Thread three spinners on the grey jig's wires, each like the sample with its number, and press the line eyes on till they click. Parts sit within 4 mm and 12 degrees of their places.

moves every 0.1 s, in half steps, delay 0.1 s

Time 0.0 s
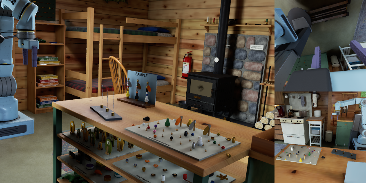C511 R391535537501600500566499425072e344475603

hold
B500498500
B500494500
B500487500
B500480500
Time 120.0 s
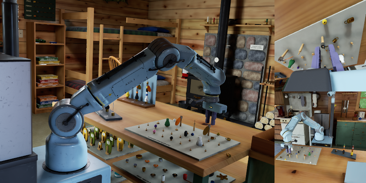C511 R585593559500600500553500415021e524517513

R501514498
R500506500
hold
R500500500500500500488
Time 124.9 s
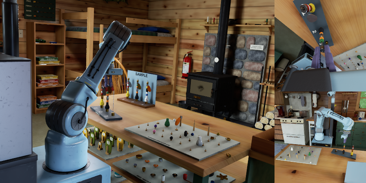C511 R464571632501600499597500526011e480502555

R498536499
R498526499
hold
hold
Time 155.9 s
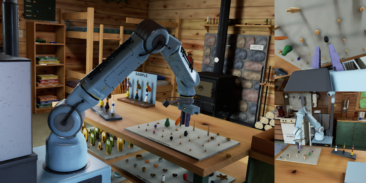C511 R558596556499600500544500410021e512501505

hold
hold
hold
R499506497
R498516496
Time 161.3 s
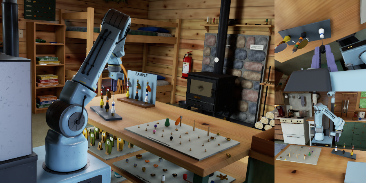C511 R474573615499600500544500410013e479492540

R498552499
R500546500
R500530500
R500514500
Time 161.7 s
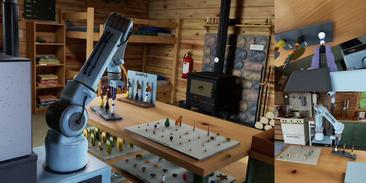C511 R474583615499600500544500410013e481495543

hold
hold
R500500500500500500510
R500500500500500500508
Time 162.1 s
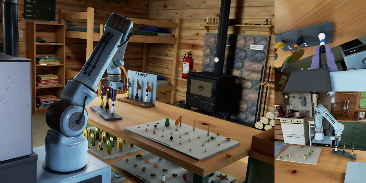C511 R474584615499600500544500410013e481495544

hold
hold
R502498501
R512492508
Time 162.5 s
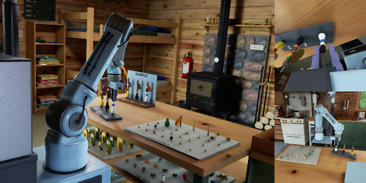C511 R474584615499600500544500410021e481495544

R525486513
R548482509500498500500e522508495
R574478499500492500500e533506485
R600480481500478500500e540504471
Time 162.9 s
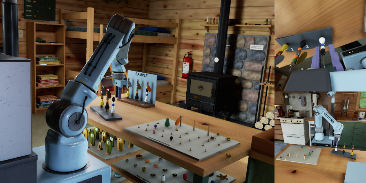C511 R482581617499600500545500411021e483496544

R612484465500466500500e546502458
R617486454500456500500e550504451
R614490451500450500500e549506453
R613494449500448500500e549510453
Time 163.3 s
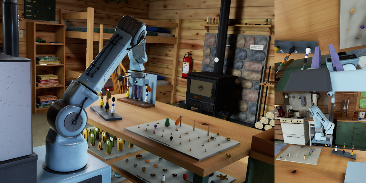C511 R506577609500600500568500427021e493497536

R614496444500448500500e549514453
R615500443500448500500
R613502441500448500500
R610504442500448500500
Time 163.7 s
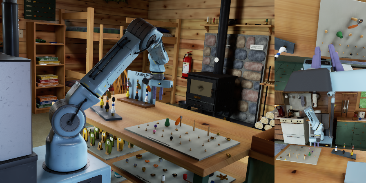C511 R531577597500600500591500458021e504500526

R610506442500450500500
R611510440500448500500e549534460
R610512439501448498500e551540461
R611516438501448498500
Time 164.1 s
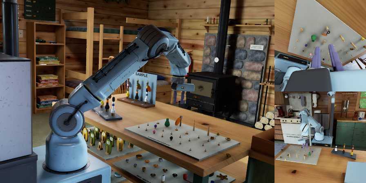C511 R555578584500600500600500495021e514506517

R607520440500450500500
R607528440500450500500
R603534442500454500500
R595544444500468500500
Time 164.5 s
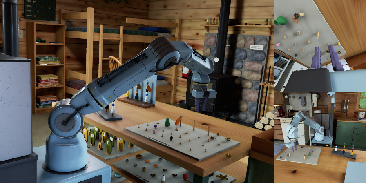C511 R578583570500600500595500532021e524516512

R583552451500480500500
R561556463
R537554479
R518542490e517532492
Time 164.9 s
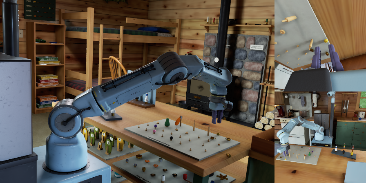C511 R594594561500600500590500544021e532529511

R508530495
hold
R499504502
hold
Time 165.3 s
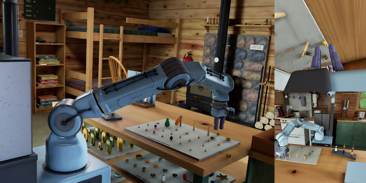C511 R596600560500600500590500544021e534534509

hold
R503506499
R507514497
R507524497
R503526499
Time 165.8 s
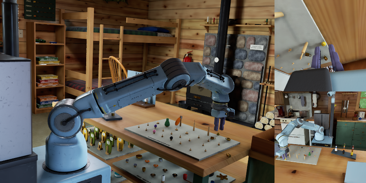C511 R597601560500600500590500544021e535535510

R500520500
R502514501
hold
hold
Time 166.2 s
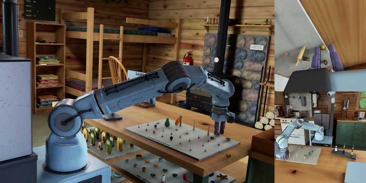C511 R597606560500600500590500544021e536537510

R500500500500500500489
R500500500
hold
hold
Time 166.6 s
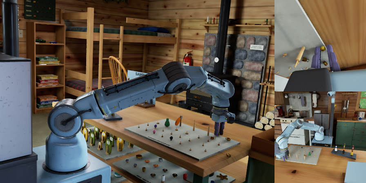C511 R597606560500600500590500544013e536537510

hold
R500500500500500500497
hold
hold
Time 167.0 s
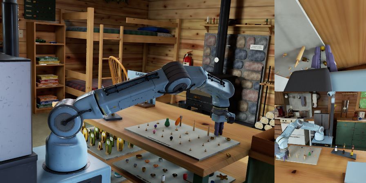C511 R597606560500600500590500544012e536537510

R500482500
R496460502
R479432510500506500500
R457414520500516500500
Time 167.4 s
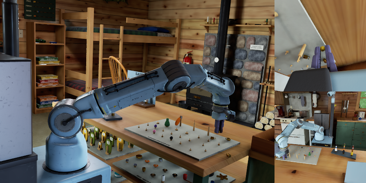C511 R597602560500600500590500544012e535535510

R430414532500528500500
R410424540500540500500e455422493
R398442544502546501500
R395452547502548501500
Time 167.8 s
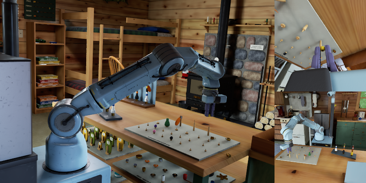C511 R583584567500600500597500525012e526519510

R390460551500550500500
R388468550500550500500
R385472550500552500500
R387476551500550500500e447456521
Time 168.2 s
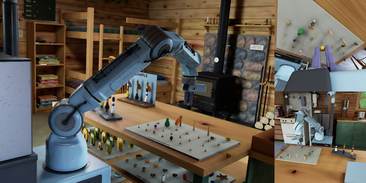C511 R559575577500600501599500489012e515505511

R386480553500550500500e447462523
R388482550502550501500e445464527
R384484552503550499500e443466530
R384488552500550500500e445470534
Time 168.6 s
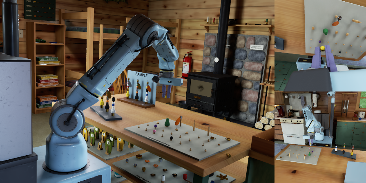C511 R535571588501600501588500453012e502496517

R384490552500550500500e446476537
R384492552500550500500e448482538
R386494549500548500500e449488539
R384494552500544500500e453490541
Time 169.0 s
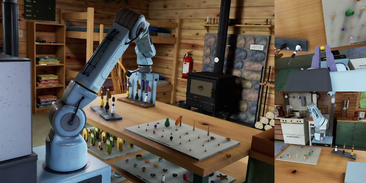C511 R509569599502600501565500424012e491490524

R391496549500530500500
R397498546500518500500
R413500540
R433500531
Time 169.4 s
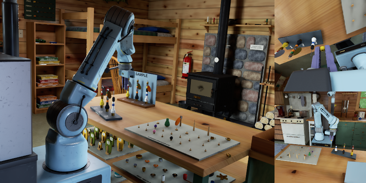C511 R485568610502600501545500411012e481489533

R457502520
R474502512
R488502504
R497500501
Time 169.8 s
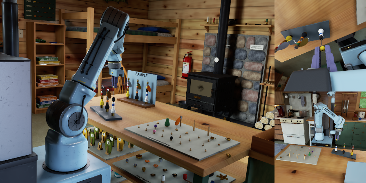C511 R474568615502600501544500410012e477490538

hold
hold
R500506500
R500510500
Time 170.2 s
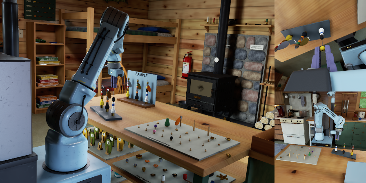C511 R474568615502600501544500410012e477490538

R500510500
R500508500
R499510502
R499514502
